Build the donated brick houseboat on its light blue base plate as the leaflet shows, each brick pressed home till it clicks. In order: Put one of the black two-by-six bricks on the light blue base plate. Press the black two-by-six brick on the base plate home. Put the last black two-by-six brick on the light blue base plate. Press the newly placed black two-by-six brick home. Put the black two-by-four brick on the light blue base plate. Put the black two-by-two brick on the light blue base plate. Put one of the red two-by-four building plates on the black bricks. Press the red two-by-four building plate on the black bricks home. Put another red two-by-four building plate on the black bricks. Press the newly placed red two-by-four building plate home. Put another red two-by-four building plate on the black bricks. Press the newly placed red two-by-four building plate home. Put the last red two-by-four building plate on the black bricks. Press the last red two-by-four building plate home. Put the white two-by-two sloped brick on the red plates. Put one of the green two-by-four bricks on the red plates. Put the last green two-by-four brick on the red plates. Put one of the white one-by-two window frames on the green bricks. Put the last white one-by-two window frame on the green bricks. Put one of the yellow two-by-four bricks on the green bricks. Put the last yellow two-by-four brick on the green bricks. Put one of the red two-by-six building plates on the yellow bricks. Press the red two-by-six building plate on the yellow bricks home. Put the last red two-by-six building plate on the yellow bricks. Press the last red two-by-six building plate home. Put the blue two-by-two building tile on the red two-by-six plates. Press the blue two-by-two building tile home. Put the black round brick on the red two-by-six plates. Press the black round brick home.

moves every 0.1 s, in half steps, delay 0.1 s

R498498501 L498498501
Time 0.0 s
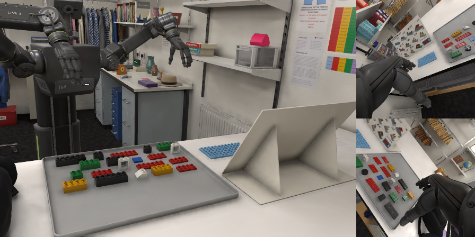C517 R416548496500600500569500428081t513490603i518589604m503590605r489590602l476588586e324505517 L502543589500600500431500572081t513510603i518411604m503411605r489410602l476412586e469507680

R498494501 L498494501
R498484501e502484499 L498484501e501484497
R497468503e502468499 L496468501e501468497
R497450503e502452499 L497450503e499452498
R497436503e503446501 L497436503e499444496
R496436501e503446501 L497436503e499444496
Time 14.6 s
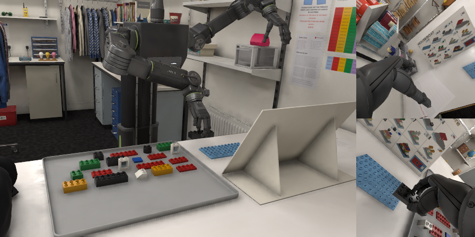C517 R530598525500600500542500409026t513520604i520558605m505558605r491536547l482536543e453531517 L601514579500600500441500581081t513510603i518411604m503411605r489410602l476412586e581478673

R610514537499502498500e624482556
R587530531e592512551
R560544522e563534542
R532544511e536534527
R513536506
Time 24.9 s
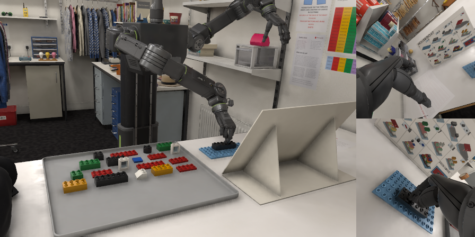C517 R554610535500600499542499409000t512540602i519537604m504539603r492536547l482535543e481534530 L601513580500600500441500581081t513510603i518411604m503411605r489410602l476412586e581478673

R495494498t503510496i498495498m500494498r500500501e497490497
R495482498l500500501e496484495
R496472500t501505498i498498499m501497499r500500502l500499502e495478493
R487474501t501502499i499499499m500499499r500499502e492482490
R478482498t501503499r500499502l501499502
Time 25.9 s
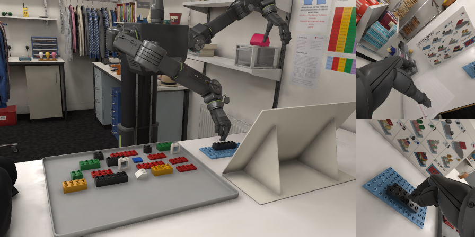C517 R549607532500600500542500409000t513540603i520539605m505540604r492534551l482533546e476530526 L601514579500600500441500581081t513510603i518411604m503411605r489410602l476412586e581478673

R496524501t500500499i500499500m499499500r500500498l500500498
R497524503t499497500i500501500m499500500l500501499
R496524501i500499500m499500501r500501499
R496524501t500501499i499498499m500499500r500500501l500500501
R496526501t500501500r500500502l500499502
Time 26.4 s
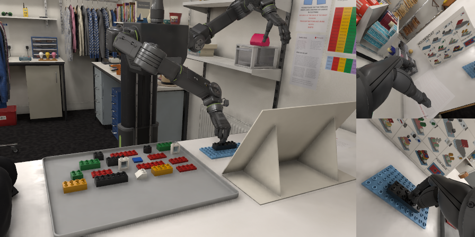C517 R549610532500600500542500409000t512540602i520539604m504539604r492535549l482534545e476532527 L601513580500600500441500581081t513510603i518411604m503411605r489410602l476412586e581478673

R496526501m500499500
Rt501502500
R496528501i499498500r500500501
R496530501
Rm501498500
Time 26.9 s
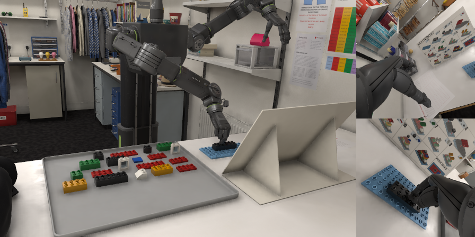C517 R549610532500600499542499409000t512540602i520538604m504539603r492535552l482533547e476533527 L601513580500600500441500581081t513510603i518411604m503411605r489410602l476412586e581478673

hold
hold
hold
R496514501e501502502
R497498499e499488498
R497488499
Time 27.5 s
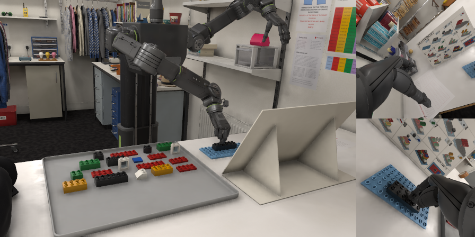C517 R549610532500600500542500409000t513540602i520538604m505539604r492535552l482533547e476533527 L601513579500600500441500581081t513510603i518411604m503411605r489410602l476412586e581478673

R497478499l500500501
R496476501
R495480504i499499499m500499499
R495488504t500504499
Rt501506498i498497499m499498498l501500499
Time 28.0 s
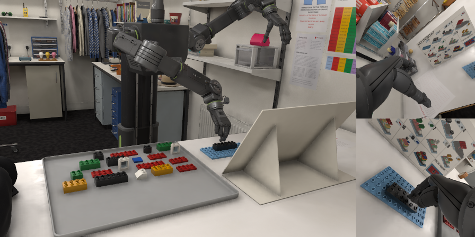C517 R549607532500600500542500409000t513539602i520540605m505539604r492535552l482533548e475530526 L601513579500600500441500581081t513510603i518411604m503411605r489410602l476412586e581478673

Rt501506498m499497498r500500499
Rt501507497i498495498m499496498
Rt501508497i498494498m500495498l500501499
Rt501504498i499498499m500497498r499500498l500500498
Rt500496501i502508502m500501500r499500499
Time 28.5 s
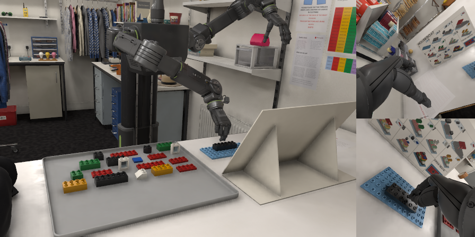C517 R549607532500600500542500409000t513541602i520540605m504540604r492535551l482534546e475529526 L601514579500600500441500581081t513510603i518411604m503411605r489410602l476412586e581478673

Rt497474504i505530503m501522504r500498509l501498503
Rt498444497i503553496m501551500r498513536l501501524
Rt498437489i498559485m499563490r495553545l497527542
Ri495539485m498547484r497575526l490562529
Rt502476487i496519488r499562501l491567503
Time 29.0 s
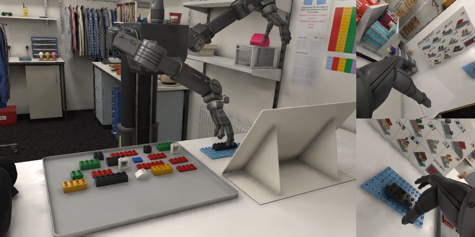C517 R549607532500600500542500409081t511484600i522599599m504596602r488563596l480544582e475529526 L601514579500600500441500581081t513510603i518411604m503411605r489410602l476412586e581478673

Rt506490492i496507493r502530490l496544485
Rt505496496m500503497r502510494l500518485
Rt503498498l501507492
Rr500502499l500504495
R495492498500504500500t499506506i500489509m500490508r500493506l502494507
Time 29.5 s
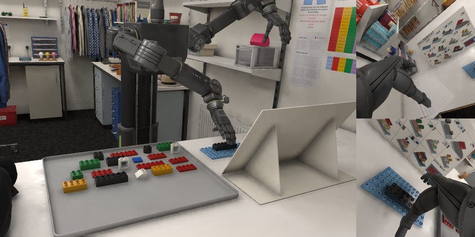C517 R549607532500600500542500409081t516468590i518610589m503610591r490610588l474604571e475529526 L601514579500600500441500581081t513510603i518411604m503411605r489410602l476412586e581478673

R491478493500508500500t500509508
R477468479500518500500t496509506r500492506
R458464458500526500500t497505503r500495504e479464484
R437472436500534500500r500497502l500499501e469444480
R422480414500540500500e464436479 Le499494498
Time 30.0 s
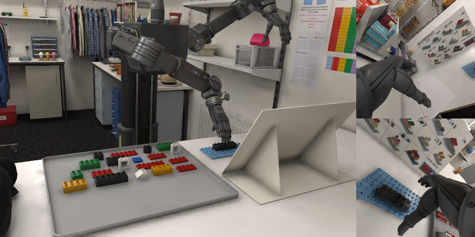C517 R545602527500600500532500405081t513478598i518600598m503600599r490601596l476598578e473527524 L601514579500600500441500581081t513510603i518411604m503411605r489410602l476412586e581478673

R411488401500546500500e461440481
R407494392500548500500t500501500e456462480
R406496393500550500500e445478478
R404498393500550500500e443492479
R401498398500550500500e441502480
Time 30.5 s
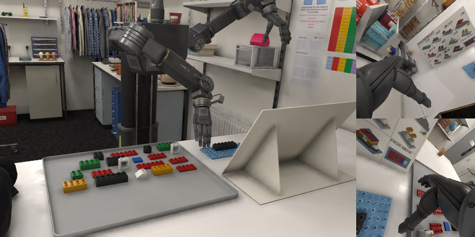C517 R527600506500600501499501400081t513480598i518599598m503600600r490600596l476597579e464516520 L601514579500600500441500581081t513510603i518411604m503411605r489410602l476412586e581477673

R398500402498548501500e444504483
R394500408498548501500e445506485
R392500413499548503500e442502488
R388498421500550500500e440506489
R384500426500550500500e441508490
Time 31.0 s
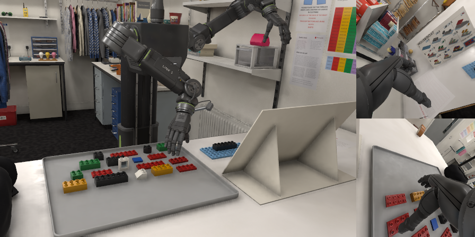C517 R506600485500600500464501407081t513480598i518599598m503600600r490600596l476597579e451516516 L601514579500600500441500581081t513510603i518411604m503411605r489410602l476412586e581477673

R380500432500550500500e440506493
R377500436499548503500e445506495
R376498438499548503500e445508497
R375498441499548503500e444510500
R376502444500548500500e453508501
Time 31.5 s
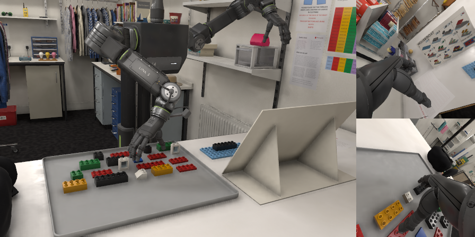C517 R480600470500600500433500426081t513480598i518599598m503600600r490600596l476597579e437517514 L601514579500600500441500581081t513510603i518411604m503411605r489410602l476412586e581477673

R379506448500546500500
R394514453500542500500
R412526461498536501500
R438534472498530501500
R462536485498522501500
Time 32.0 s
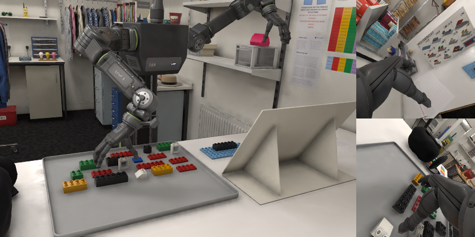C517 R458603460501600501413501450081t513480598i518599598m503600600r490600596l476597579e428520514 L601513579500600500441500581081t513510603i518411604m503411605r489410602l476412586e581478673

R483528494498514501500
hold
hold
hold
hold
hold
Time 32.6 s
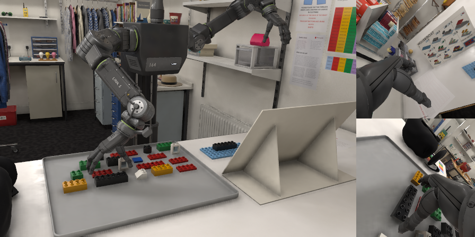C517 R454608458500600500409500458081t513480598i518599598m503600600r490600596l476597579e430524514 L601514579500600500441500581081t513510603i518411604m503411605r489410602l476412586e581478673

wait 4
R500498504
hold
hold
hold
R501508502
R501518502503500501500
R501526502
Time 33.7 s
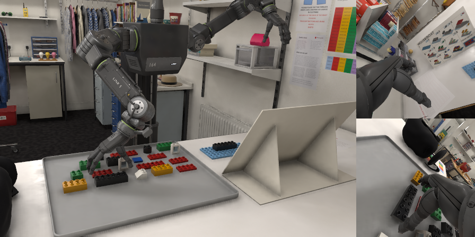C517 R455609458500600500409500457081t513480598i518599598m503600600r490600596l476597579e430524514 L601514579500600500441500581081t513510603i518411604m503411605r489410602l476412586e581478673

R498528501
R501524502
R499518503
hold
hold
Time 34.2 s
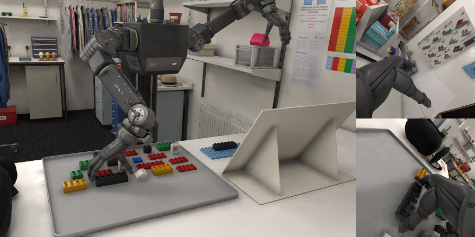C517 R455614458500600501410500457081t513480598i518599598m503600600r490600596l476597579e433528514 L601514579500600500441500581081t513510603i518411604m503411605r489410602l476412586e581478673

hold
Rt500502501i500495503m500496502r500497502l500497502
Rt500508504i500490506m500491505r500492505l500492506
Rt500511505i500488506m500487505r500488506l500490507
Ri500492504m500495503r500494503l500495504
Rt500497499i500498501r500495502l500497502
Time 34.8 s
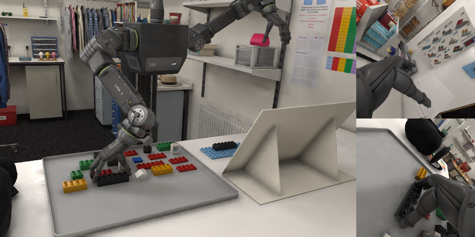C517 R455614458500600501409500457081t512485601i518592603m503591604r490591601l476589585e433529515 L601514579500600500441500581081t513510603i518411604m503411605r489410602l476412586e581478673

Rt500505501i500493502m500499500r500496500l500497502
Rt501517504i500487504m500494501
Rt501528505i500483504m500492501
hold
Rt500529504i499479505m500489502r500496500l501497501
hold
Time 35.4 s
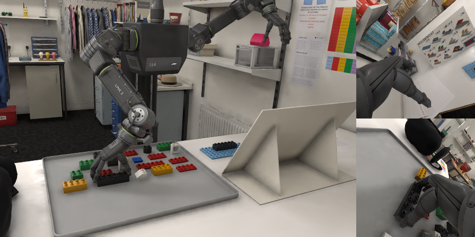C517 R455614458500600501410500457081t513487602i518591603m503590605r490585602l476584588e433529515 L601514579500600500441500581081t513510603i518411604m503411605r489410602l476412586e581477673

Rt500528503
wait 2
R498488501
R498472501500498500500
R501452504499488498500e478460500
R507440508499476498500t499518503i500483505m501491501
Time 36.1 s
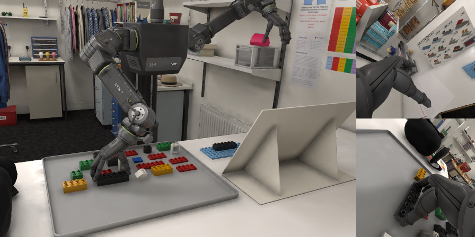C517 R455612458500600501410500457081t513488602i518592603m503591605r490582602l477582588e432528514 L601514579500600500441500581081t513510603i518411604m503411605r489410602l476412586e581478673

R517440517500464500500t499511502i500487504m501493501
R530446523500456500500t499507501i499489504m500494501
R542460531500452500500t499505500i499490503m500495500
R550472535500452500500t499504500i499491503
R553482538502452499500t499506501i500489503
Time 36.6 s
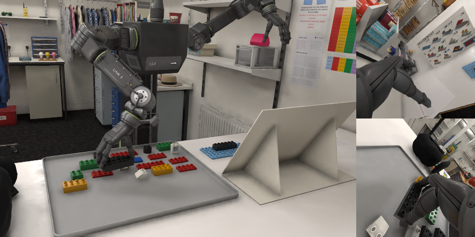C517 R460601461500600500423500436081t513487602i518592603m503591605r490582602l477582588e425518515 L601514579500600500441500581081t513510603i518411604m503411605r489410602l476412586e581477673

R555488539502452499500t499517503i499485504m500492501e503480501
R555494539502452499500t500528504i499480505m500489502e506486500
R556496541500452500500t500529504
R556496541500454500500t500527503i499479505
R556498541499454498500m501489501
